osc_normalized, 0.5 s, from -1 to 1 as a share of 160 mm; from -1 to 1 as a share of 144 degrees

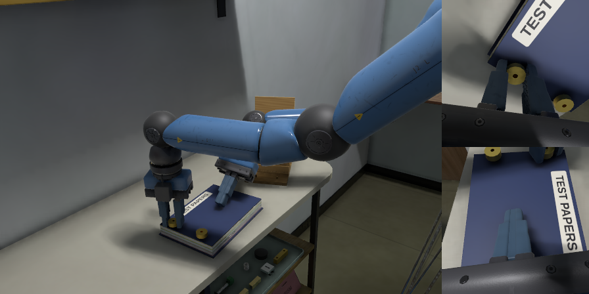R 584 105 849, 17 76 -62, 99 -13 11, 0. L 659 212 847, 0 0 -100, -98 -21 0, 22. Base. Camera 271 812 1336, 36 -84 -41, -93 -38 -5

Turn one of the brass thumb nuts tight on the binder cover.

[0.000, 0.000, 0.000, 0.000, 0.000, 0.000, 0.99, -0.006, -0.001, -0.001, 0.002, -0.001, -0.417, 1.00, 0.000, 0.000, 0.000]
